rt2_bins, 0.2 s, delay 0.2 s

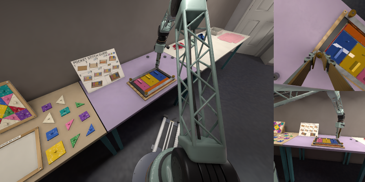R 952 -255 78, -1 0 -100, -81 58 1, 25. Base. Head -13 48. Camera 57 192 705, 66 -15 -74, -23 -97 0

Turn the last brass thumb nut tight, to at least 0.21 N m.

0 128 128 128 128 128 65 233 128 128 128 128 128
